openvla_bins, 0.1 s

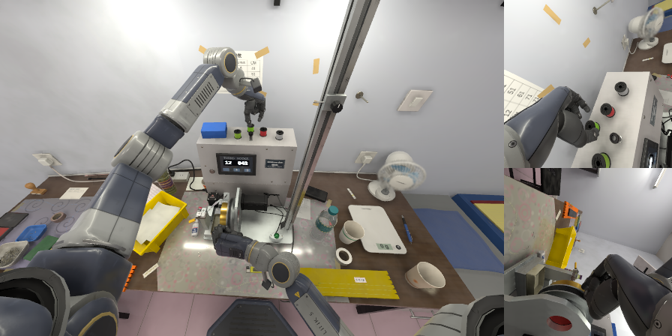R -98 204 565, -35 -37 86, -94 14 -32, 0, tips 21 44 80, 18 48 125, 6 43 75, -10 40 66, -22 39 59. L 11 -176 628, 0 70 71, -70 51 -50, 22, tips 15 -21 124, 15 -73 125, 6 -43 74, -10 -40 66, -21 -39 60. Base. Head 3 46. Camera 1504, 0 -70 -72

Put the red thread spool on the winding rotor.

128 128 128 128 128 128 0 128 128 128 128 128 128 128 128 128 128 128 128 128 128 128 135 131 126 128 124 125 58 128 128 128 128 128 128 128 128 128 128 128 128 128 128 128 128 128 128 128 128
